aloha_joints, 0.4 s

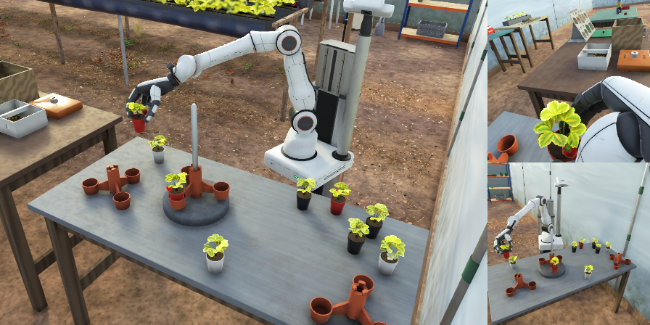R joints 42 11 102 37 23 -1, 654 -387 226, 62 26 -74, 39 -92 0, 50, tips 21 31 177, 34 102 178, 9 101 178, -14 60 80, -31 60 73. Torso joints 335. Base. Camera 1424 971 967, -61 -59 -53, -72 70 4
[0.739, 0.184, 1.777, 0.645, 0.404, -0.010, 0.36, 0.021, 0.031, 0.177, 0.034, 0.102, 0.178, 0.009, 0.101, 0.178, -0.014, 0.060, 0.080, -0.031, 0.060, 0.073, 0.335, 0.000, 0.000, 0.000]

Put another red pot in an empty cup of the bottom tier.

[0.586, -0.011, 1.874, 0.169, 0.418, 0.554, 0.26, 0.021, 0.039, 0.176, 0.033, 0.097, 0.178, 0.009, 0.097, 0.177, -0.015, 0.060, 0.079, -0.031, 0.060, 0.073, 0.335, 0.000, 0.000, 0.000]
